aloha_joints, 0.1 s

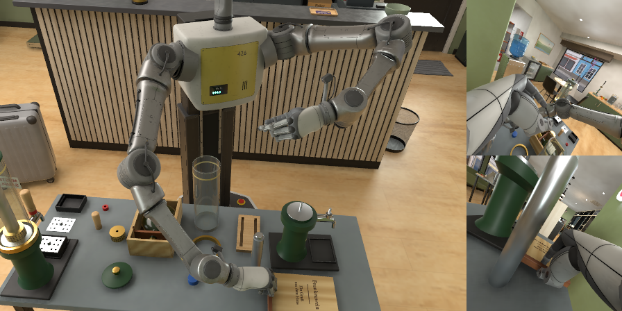R joints 56 38 -95 55 12 33 61, 718 -113 28, 10 42 -90, 43 80 42, 0, tips 17 39 133, 17 61 135, 7 48 68, -11 45 61. L joints 100 57 -106 111 28 32 130, 510 -60 486, -65 -63 -42, -64 76 -13, 14, tips 15 -29 134, 16 -72 136, 7 -47 80, -11 -43 71. Torso joints 735. Base. Camera 1242 -511 1046, -71 34 -62, 41 91 4
[1.754, 1.000, -1.857, 1.932, 0.484, 0.550, 2.262, 0.14, 0.015, -0.029, 0.134, 0.016, -0.072, 0.136, 0.007, -0.047, 0.080, -0.011, -0.043, 0.071, 0.971, 0.660, -1.661, 0.962, 0.217, 0.577, 1.059, 0.00, 0.017, 0.039, 0.133, 0.017, 0.061, 0.135, 0.007, 0.048, 0.068, -0.011, 0.045, 0.061, 0.735, 0.000, 0.000, 0.000]

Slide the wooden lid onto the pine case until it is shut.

[1.754, 1.000, -1.857, 1.932, 0.484, 0.550, 2.261, 0.14, 0.015, -0.029, 0.134, 0.016, -0.072, 0.136, 0.007, -0.047, 0.080, -0.011, -0.043, 0.071, 0.980, 0.679, -1.658, 0.993, 0.211, 0.564, 1.069, 0.00, 0.021, 0.077, 0.113, 0.026, 0.021, 0.110, 0.007, 0.049, 0.068, -0.011, 0.046, 0.060, 0.735, 0.000, 0.000, 0.000]
